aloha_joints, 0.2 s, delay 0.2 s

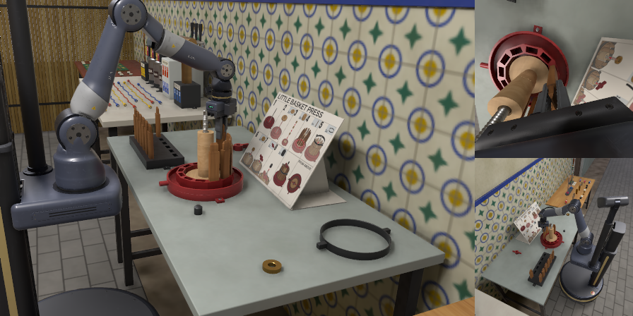R joints -1 32 82 0 66 62, 522 13 161, 0 1 -100, 87 49 1, 13. Torso joints 429. Base. Camera -16 -1335 587, 38 86 -33, 92 -40 3
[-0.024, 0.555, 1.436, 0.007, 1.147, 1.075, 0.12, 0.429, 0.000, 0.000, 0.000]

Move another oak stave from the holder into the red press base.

[-0.024, 0.598, 1.470, 0.008, 1.070, 1.074, 0.06, 0.429, 0.000, 0.000, 0.000]
